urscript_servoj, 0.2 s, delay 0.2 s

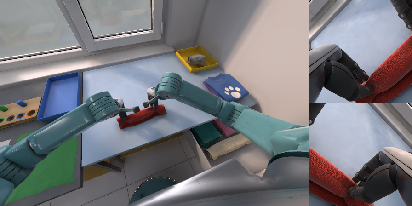R joints 49 31 -47 121 26 -95 53, 501 -127 742, -12 4 -99, 99 6 -12, 5, tips 16 28 125, 21 49 125, 3 48 126. L joints 68 20 -72 112 28 -96 75, 492 22 741, -12 -4 -99, -99 4 12, 6, tips 14 -26 125, 21 -47 124, 4 -48 127. Torso joints 164. Base. Head -20 54. Camera 202 -25 1205, 55 -20 -81, -34 -94 0
servoj([0.8519, 0.5379, -0.8195, 2.1110, 0.4453, -1.6657, 0.9302]) # right
rq_move(241) # right
set_thumb([0.016, 0.028, 0.125]) # right
set_index([0.021, 0.049, 0.125]) # right
set_middle([0.003, 0.048, 0.126]) # right
servoj([1.1810, 0.3435, -1.2543, 1.9572, 0.4968, -1.6765, 1.3127]) # left
rq_move(239) # left
set_thumb([0.014, -0.026, 0.125]) # left
set_index([0.021, -0.047, 0.124]) # left
set_middle([0.004, -0.048, 0.127]) # left
set_torso([0.164])
set_base([0.000, 0.000, 0.0000])
set_head([-0.3507, 0.9508])

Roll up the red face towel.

servoj([0.8336, 0.5613, -0.8439, 2.1119, 0.3021, -1.5265, 0.9389]) # right
rq_move(255) # right
set_thumb([0.016, 0.045, 0.120]) # right
set_index([0.020, 0.039, 0.121]) # right
set_middle([0.004, 0.042, 0.123]) # right
servoj([1.1968, 0.3558, -1.2897, 1.9363, 0.3670, -1.5981, 1.3174]) # left
rq_move(255) # left
set_thumb([0.016, -0.046, 0.120]) # left
set_index([0.020, -0.038, 0.121]) # left
set_middle([0.005, -0.041, 0.123]) # left
set_base([0.000, 0.000, -0.0004])
